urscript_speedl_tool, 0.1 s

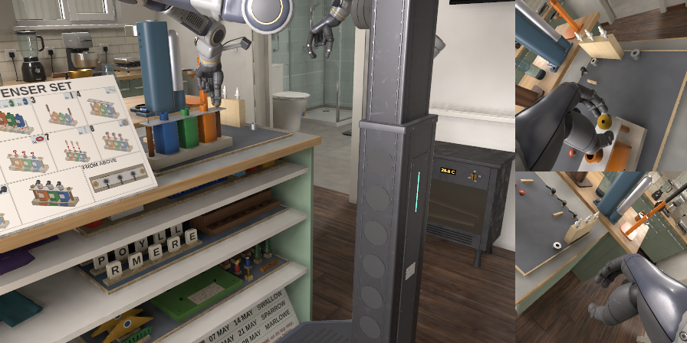R 219 101 1599, 0 100 0, -87 0 49, 34, tips 15 22 124, 24 72 126, 6 71 125, -10 40 66, -21 39 59. L -133 215 1342, 0 100 -2, 17 -2 -99, 31, tips 15 -24 124, 24 -70 126, 6 -70 125, -10 -40 66, -22 -39 60. Base. Camera 1247, -1 32 95, 100 3 0

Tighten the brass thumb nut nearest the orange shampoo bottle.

speedl(in_tool([0.000, 0.000, 0.000, 0.00, 0.00, 0.00]), a=5) # right
rq_move(164) # right
set_thumb([0.000, 0.000, 0.000]) # right
set_index([0.000, 0.000, 0.000]) # right
set_middle([0.000, 0.000, 0.000]) # right
set_ring([0.000, 0.000, 0.000]) # right
set_little([0.000, 0.000, 0.000]) # right
speedl(in_tool([0.001, -0.007, -0.003, 0.04, 0.02, -1.57]), a=5) # left
rq_move(172) # left
set_thumb([0.000, 0.000, 0.000]) # left
set_index([0.000, 0.000, 0.000]) # left
set_middle([0.000, 0.000, 0.000]) # left
set_ring([0.000, 0.000, 0.000]) # left
set_little([0.000, 0.000, 0.000]) # left
set_base([0.000, 0.000, 0.00])
